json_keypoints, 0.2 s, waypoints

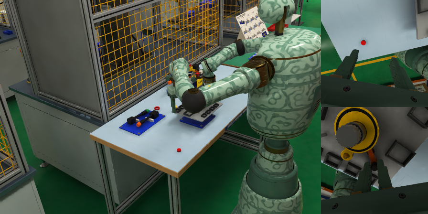R 389 31 107, 1 0 -100, 70 -72 1, 13. L 369 331 211, 1 1 -100, -48 -88 -1, 62. Base. Camera -429 1456 990, 55 -68 -49, -80 -60 -7
{"right": {"points": [387.1, 31.0, 227.0, 377.2, 43.1, 106.9, 400.2, 19.5, 107.1]}, "left": {"points": [368.5, 330.1, 330.8, 349.4, 295.0, 210.5, 388.9, 366.7, 211.2]}, "base": [0.0, 0.0, 0.000]}

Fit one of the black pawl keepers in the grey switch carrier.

{"right": {"points": [386.8, 30.7, 226.1, 381.6, 38.2, 106.0, 395.6, 23.9, 106.2]}, "left": {"points": [369.2, 329.2, 330.5, 350.2, 294.4, 210.2, 389.4, 365.6, 210.9]}, "base": [0.1, -0.3, 0.000]}
